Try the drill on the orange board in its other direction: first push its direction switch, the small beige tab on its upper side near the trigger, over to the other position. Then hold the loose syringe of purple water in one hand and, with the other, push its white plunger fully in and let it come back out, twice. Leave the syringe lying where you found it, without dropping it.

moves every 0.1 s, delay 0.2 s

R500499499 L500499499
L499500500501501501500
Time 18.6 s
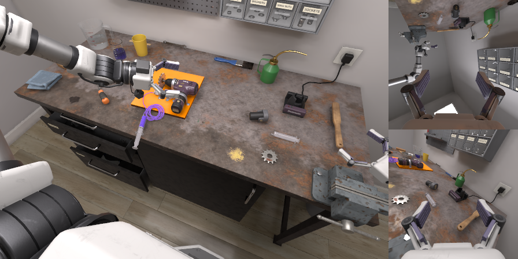C553 R628630339457507590583462542096e635554263 L490598373597523510495479598096e397530329

L499501503503503504500
L499503507506505507500
L500506511509508510500
L500508513510509512500
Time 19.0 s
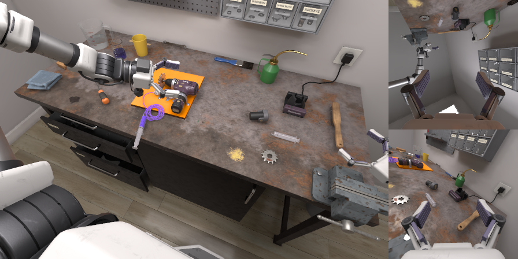C553 R628630339457507590583462542096e635554263 L490598375596526508499476597096e398529329

L500507514511510512500
L499507514511510513500
L498507515511510513500
L498507515511510513500
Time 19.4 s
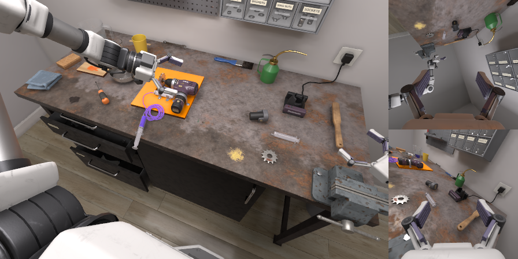C553 R628630339457507590583463542096e635554263 L489602381591541499517463591096e407525333

L499508515511509513500
L499508515512509513500
L499508515512510513500
L499507515511510513500
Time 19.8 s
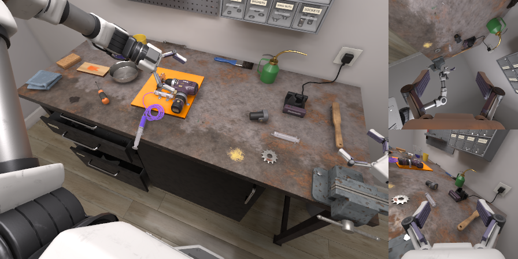C553 R628630339458507590583462542096e635554263 L489605387583556495535456582096e418522336

L498507515511510513500
L498507515511509513500
L498507515512509513500
L499508515512510513500
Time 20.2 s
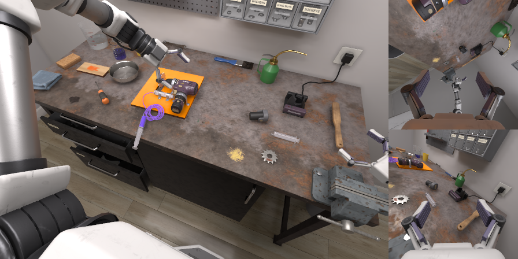C553 R628630339458507590583463542096e635554263 L488609394568573494558452566096e428521338

L499507516511510513476
L498507516511510513500
L498507516512510513460
L498507515512509512472
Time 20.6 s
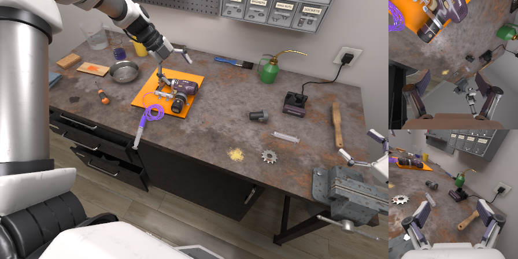C553 R628630339457507590583462542096e635554263 L488612401555584497573454551094e438521340

L498507515511509513471
L498507516511510513500
L498507516512510513463
L498507516512510513500
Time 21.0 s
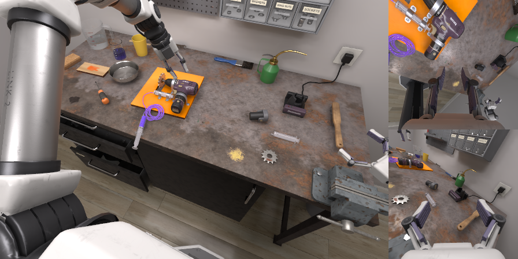C553 R628630339457507590583462542096e635554263 L487616409536593506588464530026e446522341

L498506516512510513500
L498507516511510513500
L498507516511509512500
L498506515511509512500
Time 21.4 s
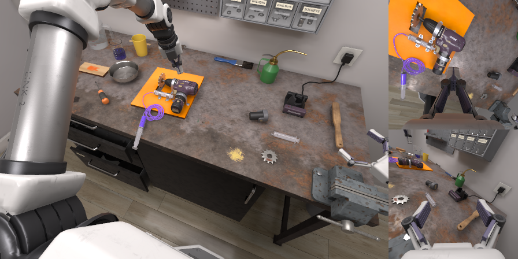C553 R628630339457507590583463542096e635554263 L486619416520596517597478511000e454524342

L498506515511509512500
L498504512509508510500
L499503509507506507500
L499502504504503504500
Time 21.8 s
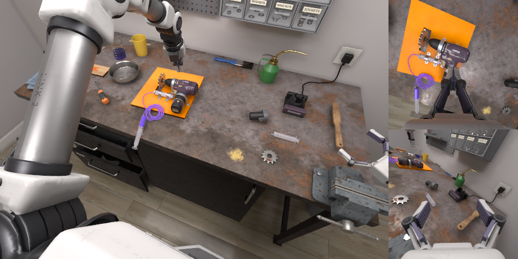C553 R628630339457507590583463542096e635554263 L486622423507595529600494496000e460527343

L499500501502501502500
hold
hold
hold
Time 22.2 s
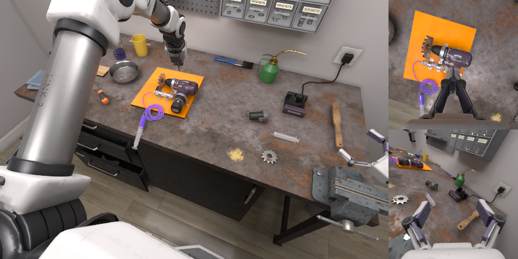C553 R628630339457507590583463542096e635554263 L486623425503594534600500491000e462528343

hold
hold
L498499498
hold
L498499498
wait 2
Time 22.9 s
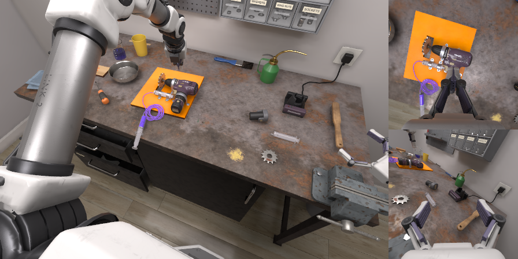C553 R628630339457507590583463542096e635554263 L486623425503594534600500491000e462528343

L499500499
L497507502501500497500
L495515505501500494500
L493526508501500491500
L493533509501500490500
L494534507502499492500
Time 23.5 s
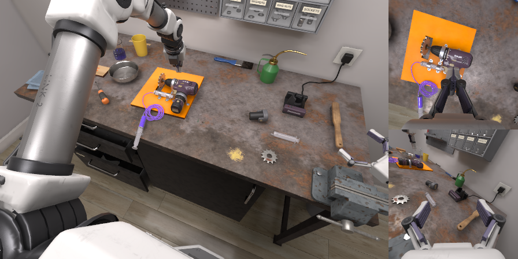C553 R628630339457507590583463542096e635554263 L485625425505594535600497491000e460530345

L496529504502499495500
L498523500501500498500
L499518498
L499513498
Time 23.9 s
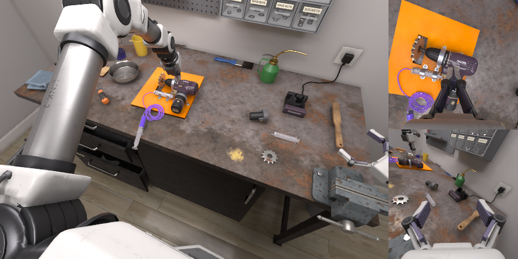C553 R628630339457507590583463542096e635554262 L483640429516592536599486492000e457540349

L499509499
R499499499 L499508499
L500507499
L500508499
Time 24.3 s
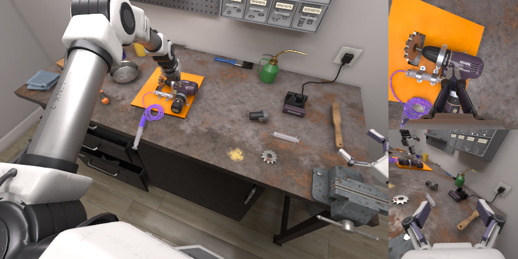C553 R628630339457507590583463542096e635554263 L483646429517592536599485492000e458544351

L500500500500500500510
L500500500500500500505
hold
hold
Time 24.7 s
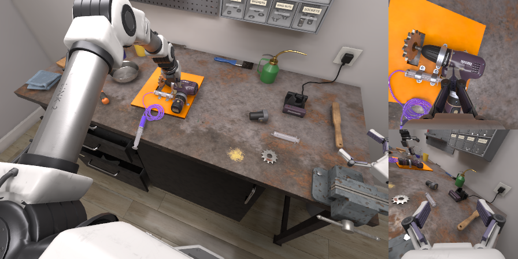C553 R628630339457507590583463542096e635554263 L483647429517592536599485492000e458545351

hold
L497486496500500500509
L495471491
L490460482
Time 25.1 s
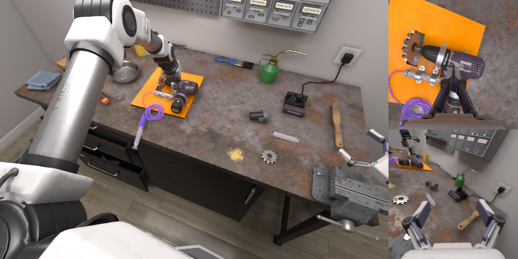C553 R628630339457507590583463542096e635554263 L483647429517592536599485492000e458545351

L484460473500500501513
L477476463500500503500
L471495457499501504515
L470508456499501504500
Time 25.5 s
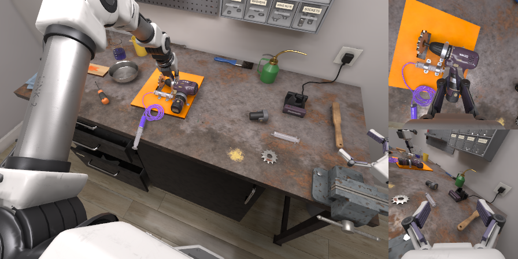C553 R628630339457507590583463542096e635554262 L479633422517592537599486491019e451531346

L472512458499500503514
L473512458498500503500
L473512457499501504500
L472513455499501504500
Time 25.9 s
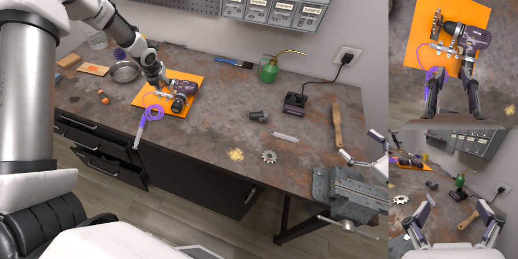C553 R628630339457507590583462542096e635554263 L469634408513592536599490490037e438523341

L470514453499500504500
L470514453499500504500
L472514456499500504500
L475512461499500504500
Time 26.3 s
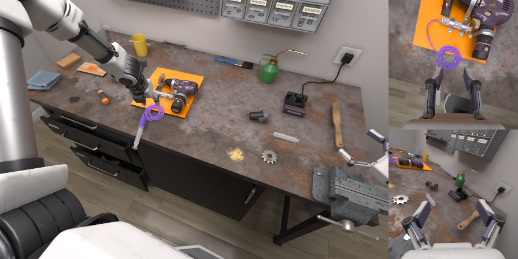C553 R628630339457507590583463542096e635554263 L456640388509593535599495489046e421523337

L481509471
L489505481
L495502491
hold
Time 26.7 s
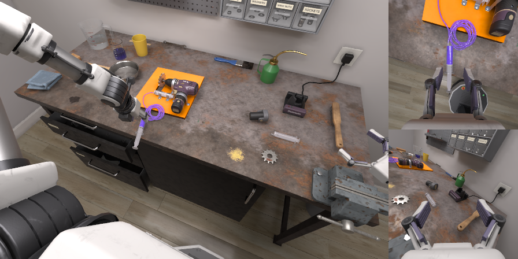C553 R628630339457507590583462542096e635554263 L448644374505594535599498489046e402530333

L499499499500500501500
L499499498
hold
L499500499
